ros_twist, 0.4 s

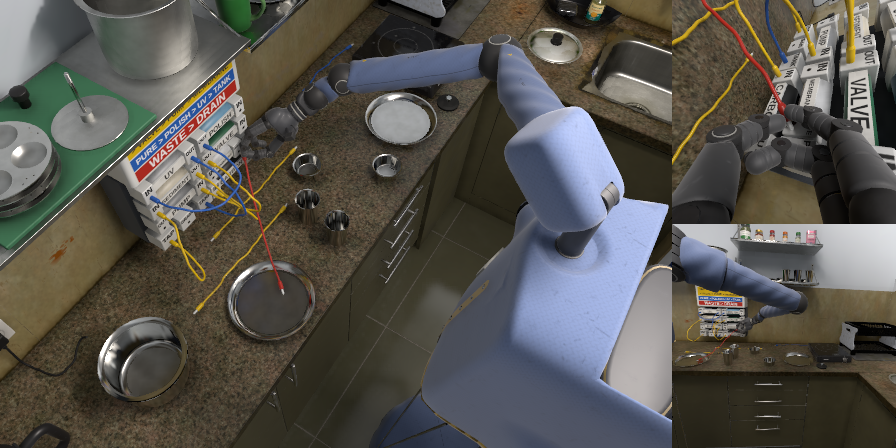R 937 -239 193, 46 74 -49, 48 26 84, 0, tips 0 -9 173, 15 9 175, -15 -24 121. Base. Camera 106 567 1502, 30 -47 -83, -84 -54 0

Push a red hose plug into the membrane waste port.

twist: {linear: {x: -0.045, y: 0.000, z: 0.002}, angular: {x: 0.00, y: 0.00, z: 0.00}}
gripper: {position: 0.000}
thumb: {thumb_x: 0.000, thumb_y: -0.064, thumb_z: 0.025}
index: {index_x: 0.000, index_y: 0.000, index_z: 0.000}
middle: {middle_x: 0.000, middle_y: -0.020, middle_z: -0.020}
cmd_vel: {linear: {x: 0.000, y: 0.000}, angular: {z: 0.000}}
